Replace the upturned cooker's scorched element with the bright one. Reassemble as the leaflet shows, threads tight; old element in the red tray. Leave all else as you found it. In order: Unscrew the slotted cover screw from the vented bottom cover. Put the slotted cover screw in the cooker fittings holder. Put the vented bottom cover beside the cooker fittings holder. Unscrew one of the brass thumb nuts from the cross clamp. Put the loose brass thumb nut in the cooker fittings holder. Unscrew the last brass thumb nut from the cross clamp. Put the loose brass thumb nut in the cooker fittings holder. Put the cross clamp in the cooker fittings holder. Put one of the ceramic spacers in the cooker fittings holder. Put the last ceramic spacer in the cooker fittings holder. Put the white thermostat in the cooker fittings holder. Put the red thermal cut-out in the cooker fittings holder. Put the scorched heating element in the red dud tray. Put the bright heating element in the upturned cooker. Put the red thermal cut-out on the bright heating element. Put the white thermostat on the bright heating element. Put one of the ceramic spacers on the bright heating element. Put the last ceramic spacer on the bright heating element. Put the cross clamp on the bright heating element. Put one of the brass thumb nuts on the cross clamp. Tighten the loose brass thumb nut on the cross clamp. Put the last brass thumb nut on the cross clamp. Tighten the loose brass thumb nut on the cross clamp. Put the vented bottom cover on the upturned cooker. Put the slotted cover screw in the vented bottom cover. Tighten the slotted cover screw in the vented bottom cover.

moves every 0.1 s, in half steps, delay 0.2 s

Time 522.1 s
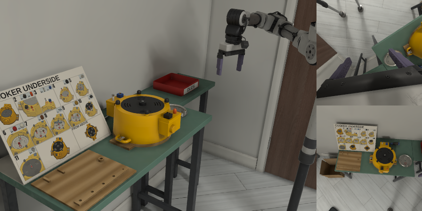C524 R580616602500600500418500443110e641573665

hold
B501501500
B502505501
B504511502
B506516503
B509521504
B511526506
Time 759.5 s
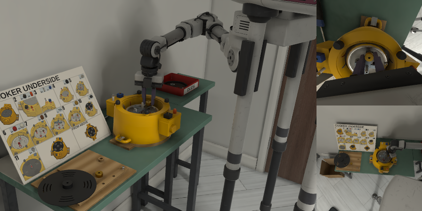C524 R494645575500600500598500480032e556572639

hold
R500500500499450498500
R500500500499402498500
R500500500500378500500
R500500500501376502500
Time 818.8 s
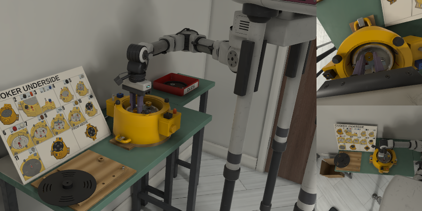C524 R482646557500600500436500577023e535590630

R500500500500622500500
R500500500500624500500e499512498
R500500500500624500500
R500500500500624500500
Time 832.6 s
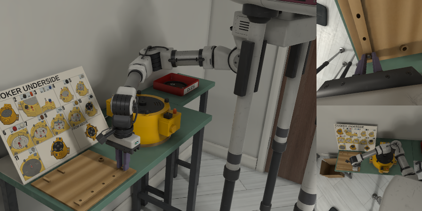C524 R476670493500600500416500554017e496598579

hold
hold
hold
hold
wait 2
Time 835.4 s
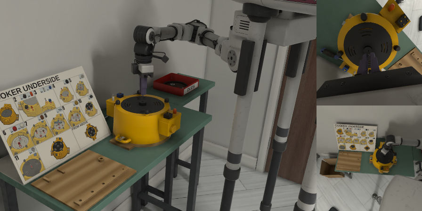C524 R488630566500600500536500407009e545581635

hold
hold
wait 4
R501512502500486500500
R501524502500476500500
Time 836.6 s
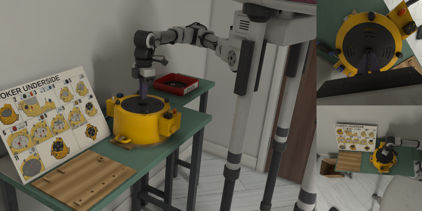C524 R489636566500600500549500413009e545584636

R498504501
R498504501
R500504500
R500504500
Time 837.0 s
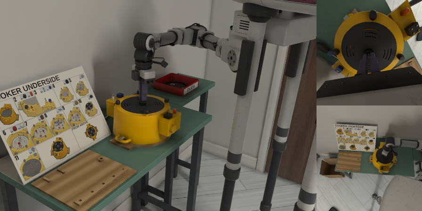C524 R488637566500600500550500413009e545585636

hold
R500502500
hold
hold
R500506500
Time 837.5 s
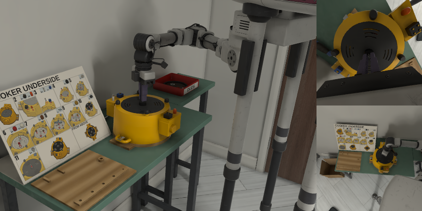C524 R488637566500600500550500413009e545585636

R498510501
R499508503
hold
hold
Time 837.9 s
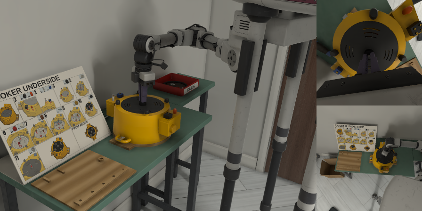C524 R488639566500600500550500413009e545586636

R500502500502550499500
R500502500502600499500e497502499
R500502500500622500500
R501502502500624500500
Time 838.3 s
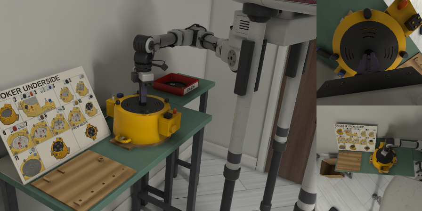C524 R488639566500600500518500402009e545586635

R501502502500624500500
R500502500500624500500e500498500
R500502500500624500500
R500502500500624500500
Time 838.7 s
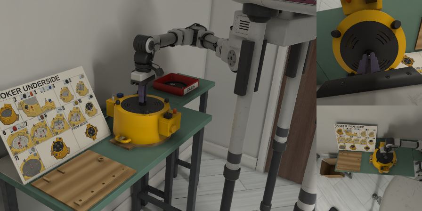C524 R488639566500600500443500418009e545585636

R500502500500624500500e500500500
R500502500500624500500
R500502500500622500500
R500502500500622500500
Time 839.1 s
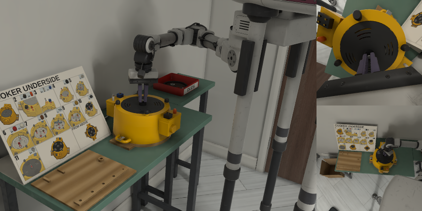C524 R488639566500600500400500504009e545584636

R500502500500624500500e500500500
R500502500500624500500
R500502500500624500500
R500502500500624500500
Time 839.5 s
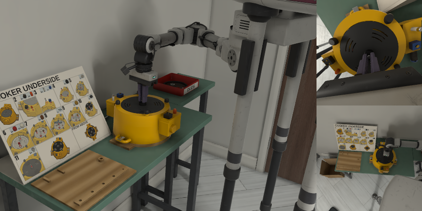C524 R488639566499600500432500573009e545583636

R500502500500624500500e500498500
R500502500500624500500
R500502500499622498500
R500502500499622498500e500496500
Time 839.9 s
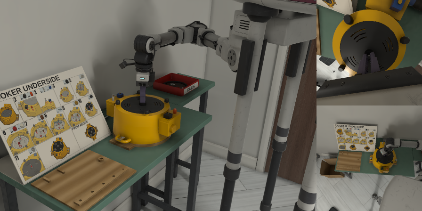C524 R488639566499600500514500599009e545582636

R500502500502624499500
R500502500502624499500e497496499
R500502500500624500500
R500500500500616500510
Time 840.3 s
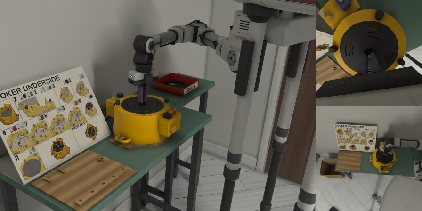C524 R488639566500600500591500541009e545581636

R500500500500574500508
R500500500500528500500
hold
hold
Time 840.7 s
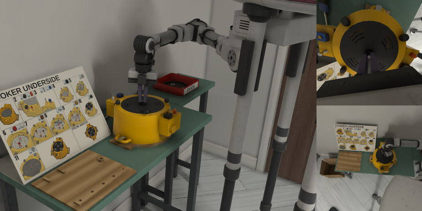C524 R488639566500600500599500488013e545579635

hold
hold
hold
R500500500500450500500
R500500500500402500500e501512502
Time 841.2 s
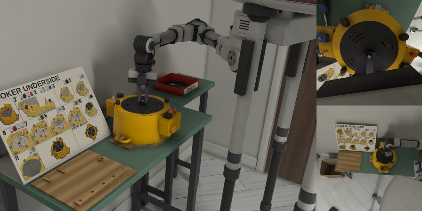C524 R488639566500600500599500487017e545579636

R500500500500380500500
R500500500500378500500
R500500500500376500500
R500500500500376500500
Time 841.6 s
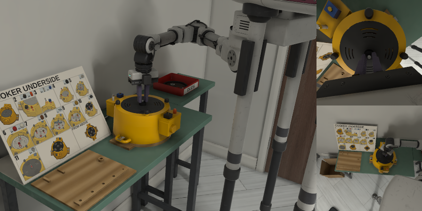C524 R488639566500600500579500561017e545581636

R500500500500376500500
R500500500500376500500
R500500500500376500500e501514502
R500500500500376500500
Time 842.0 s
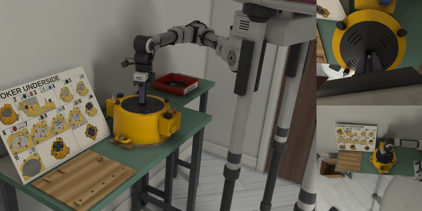C524 R488639566500600500502500600017e545582636

R500500500500376500500
R500500500500376500500
R500500500500378500500
R500500500500378500500
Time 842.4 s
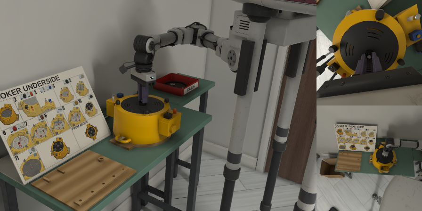C524 R488639566500600500423500564017e545583636

R500500500499376498500
R500500500499376498500
R498500501498376501500
R500500500498376501500e500510500
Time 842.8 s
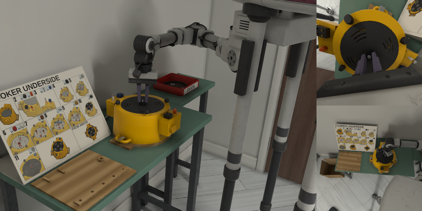C524 R488639566500600500402500480017e545584636

R500500500500378500500
R500500500500378500500
R500500500500376500500
R500500500500376500500
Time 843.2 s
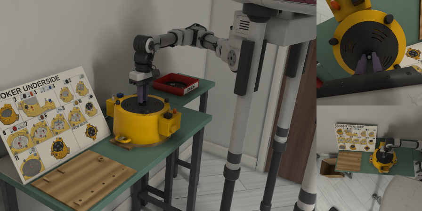C524 R488639566500600500453500412017e545585636

R500500500500376500500
R500500500500384500483
R500500500500426500500
R500500500500472500500
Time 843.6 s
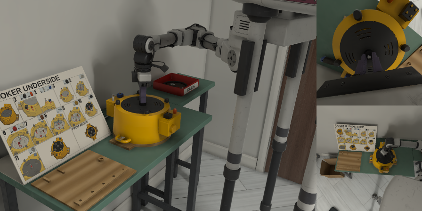C524 R488639566500600500529500404017e545585636

hold
hold
hold
R500500500500550500500e500506500
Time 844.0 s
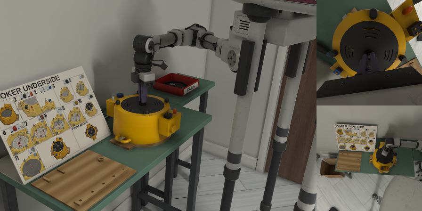C524 R488639566500600500550500413009e545585635

R500500500500600500500
R500500500500622500500
R500500500500622500500e500496500
R500500500500622500500
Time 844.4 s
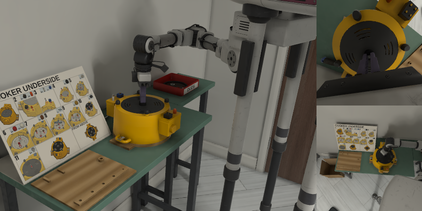C524 R488639566500600500495500400009e545585636

R500500500502624499500e498498501
R500500500502624499500
R500500500500624500500
R500500500500624500500e500502500
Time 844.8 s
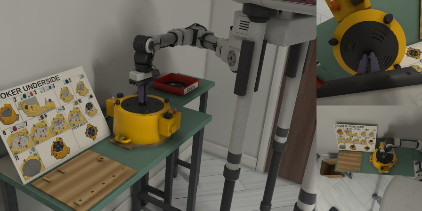C524 R488639566500600500419500441009e545585636

R500500500500624500500
R500500500500622500500
R500500500500622500500
R500500500500624500500e499494498
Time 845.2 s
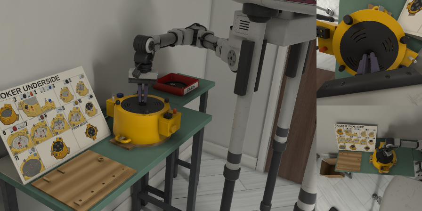C524 R488639566500600500403500526009e545584636

R500500500500624500500
R500500500500624500500e500500500
R500500500502624499500
R500500500502624499500
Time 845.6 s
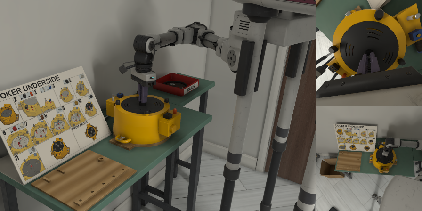C524 R488639566500600500450500586009e545583636

R500500500500622500500
R500500500500622500500e499496498
R500500500500624500500
R500500500500624500500e500498500
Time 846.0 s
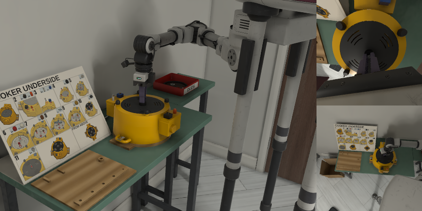C524 R488639566500600500545500589009e545581636

R500500500502624499500
R500500500502624499500e497496499
R500500500500616500510
R500500500500574500508
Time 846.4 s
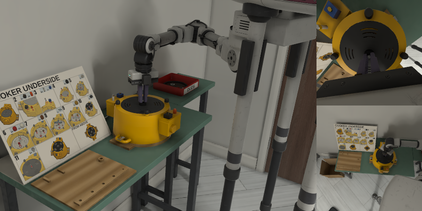C524 R488639566500600500598500520009e545581635

hold
hold
R500500500500500500500
hold
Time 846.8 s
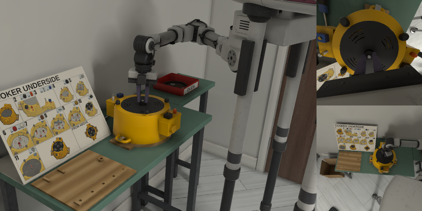C524 R488639566500600500599500487017e545580635

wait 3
R500500500500450500500
R500500500500400500500
R500500500500378500500
R500500500500378500500
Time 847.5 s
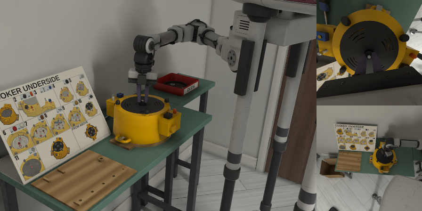C524 R488639566500600500599500511017e545580636

R500500500500378500500e501512502
R500500500500376500500
R500500500500376500500
R500500500500376500500
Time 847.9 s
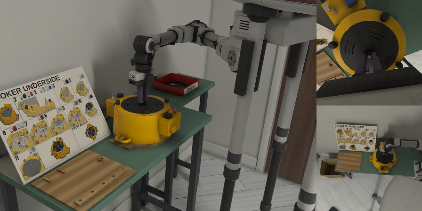C524 R488639566500600500555500584017e545582636

R500500500500376500500
R500500500500376500500
R500500500500378500500
R500500500500378500500e501514502
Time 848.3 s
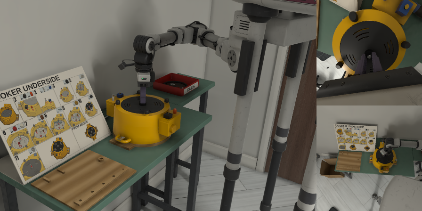C524 R488639566500600500469500595017e545583636

R500500500500376500500
R500500500499376498500
R500500500499376498500
R500500500498376501500
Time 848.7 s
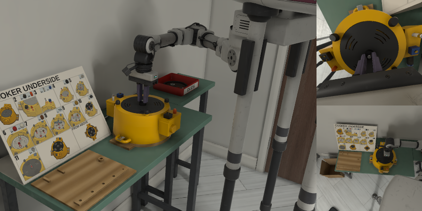C524 R488639566500600500406499535017e545584636

R500500500498378501500
R500500500500378500500
R500500500500376500500
R500500500500376500500e496506497
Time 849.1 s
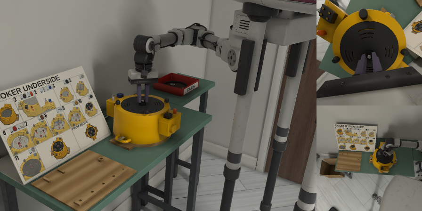C524 R488639566500600499414500450017e545585636

R500500500500376500500
R500500500500376500500
R500498500500376500500
R500498500500386500483
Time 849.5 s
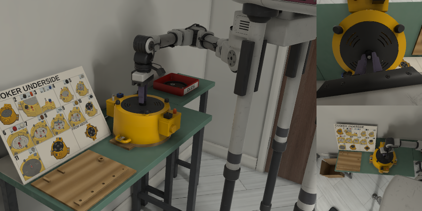C524 R488639566500600500486500401017e545586636

R500500500500426500500
hold
hold
R500500500500500500500
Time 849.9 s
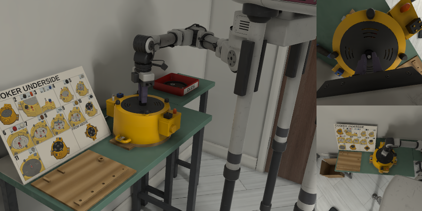C524 R488639566500600500549500413017e545586635

hold
hold
hold
hold
hold
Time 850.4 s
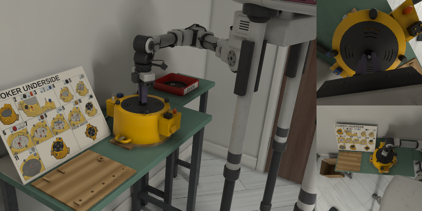C524 R488639566500600500550500413010e545586635

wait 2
R500500500500550500500e500504500
R500500500500600500500
R500500500500622500500
R500500500500622500500e500496500
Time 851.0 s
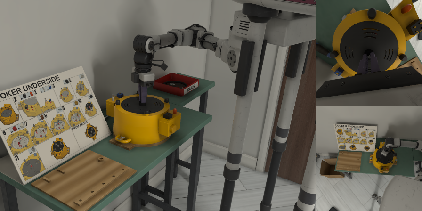C524 R488639566500600500528500404009e545586636

R500500500500622500500
R500500500500624500500e500500500
R500500500500624500500
R500500500500624500500e500500500
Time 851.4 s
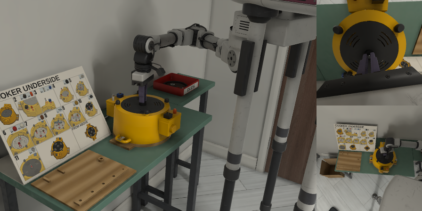C524 R488639566500600500453500412009e545585636

R500500500500624500500
R500500500500624500500
R500500500502622499500e497496499
R500500500502622499500
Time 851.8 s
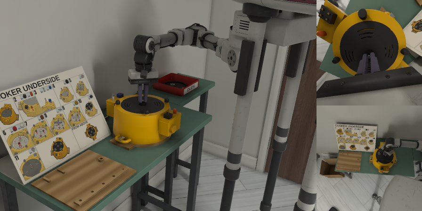C524 R488639566500600500400500493009e545584636

R500500500500624500500
R500500500500624500500e500498500
R500500500500624500500
R500500500500624500500
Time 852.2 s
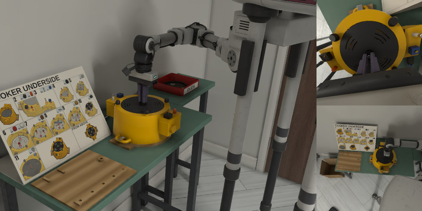C524 R488639566500600500432500573009e545583636

R500500500500624500500e500496500
R500500500500624500500
R500500500500622500500
R500500500500622500500
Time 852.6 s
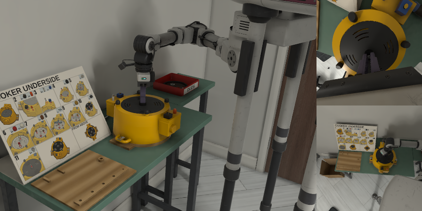C524 R488639566500600500514500599009e545582636

R500500500500624500500e499494498
R500500500502624499500
R500500500502624499500e497496499
R500500500500616500510
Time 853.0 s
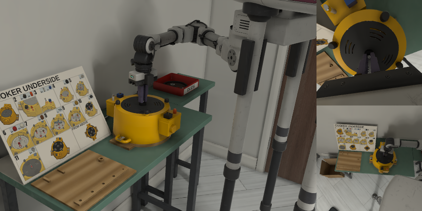C524 R488639566500600500586500551009e545581636

R500500500500574500508
hold
R500500500500506500500
hold
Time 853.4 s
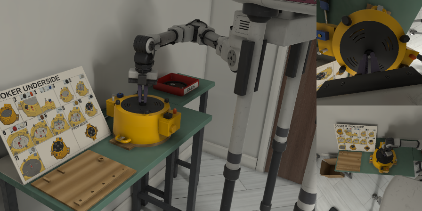C524 R488639566500600500599500488019e545580636

hold
hold
hold
R500500500500450500500
R500500500500400500500
